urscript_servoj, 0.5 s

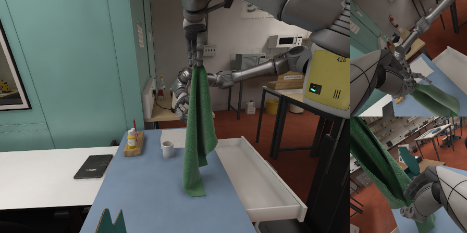R joints 59 40 -41 79 118 -63 15, 672 -33 1099, -60 63 -49, 74 67 -5, 25, tips 15 30 134, 25 71 135, 6 71 135, -11 72 131. L joints 96 42 -52 73 120 -87 -37, 678 45 1326, 0 -1 -100, 12 99 -1, 0, tips 17 -42 135, 25 -54 135, 6 -54 136, -11 -51 132. Torso joints 802. Base. Camera 806 680 1381, -6 -93 -36, -100 8 -4
servoj([1.0295, 0.6901, -0.7238, 1.3838, 2.0645, -1.1056, 0.2652]) # right
rq_move(195) # right
set_thumb([0.015, 0.030, 0.134]) # right
set_index([0.025, 0.071, 0.135]) # right
set_middle([0.006, 0.071, 0.135]) # right
set_ring([-0.011, 0.072, 0.131]) # right
servoj([1.6765, 0.7314, -0.9159, 1.2655, 2.0867, -1.5240, -0.6537]) # left
rq_move(255) # left
set_thumb([0.017, -0.042, 0.135]) # left
set_index([0.025, -0.054, 0.135]) # left
set_middle([0.006, -0.054, 0.136]) # left
set_ring([-0.011, -0.051, 0.132]) # left
set_torso([0.802])
set_base([0.000, 0.000, 0.0000])

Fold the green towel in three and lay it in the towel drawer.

servoj([0.9849, 0.6927, -0.7811, 1.5164, 1.9892, -0.9900, 0.3714]) # right
rq_move(203) # right
set_thumb([0.016, 0.031, 0.134]) # right
set_index([0.025, 0.069, 0.135]) # right
set_middle([0.006, 0.068, 0.135]) # right
set_ring([-0.011, 0.071, 0.131]) # right
set_thumb([0.022, -0.078, 0.117]) # left
set_index([0.020, -0.034, 0.126]) # left
set_middle([0.005, -0.041, 0.129]) # left
set_ring([-0.011, -0.052, 0.132]) # left
set_base([0.000, 0.000, 0.0001])
